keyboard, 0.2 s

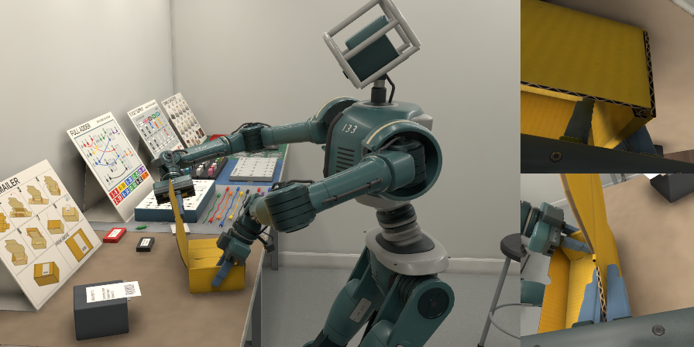R -222 510 1505, 24 48 -84, -97 20 -16, 2. L -111 623 1336, -52 85 -9, 17 -1 -99, 26. Base. Camera 656, 0 25 97, 100 0 0

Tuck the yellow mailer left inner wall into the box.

R> x2 L> r5 s3 k1 j5 x10
